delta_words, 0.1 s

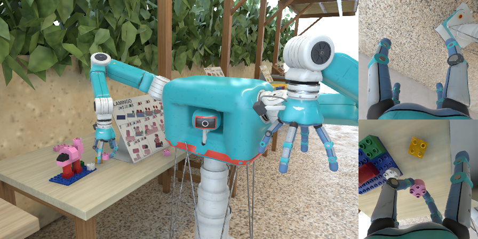R -307 425 1077, -1 100 0, 100 1 -6, 27, tips 0 -20 123, 87 0 116, 0 20 123, -87 0 116. L 248 209 534, 0 100 0, -78 0 63, 126, tips 0 73 123, 73 0 123, 0 -73 123, -73 0 123. Base. Camera 482, 0 24 97, 100 -1 0

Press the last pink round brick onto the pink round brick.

R left 15 up 40 near 9 tipaway 0 close 14t500510496i496500503m500486493r505500503 L right 0 B500500500
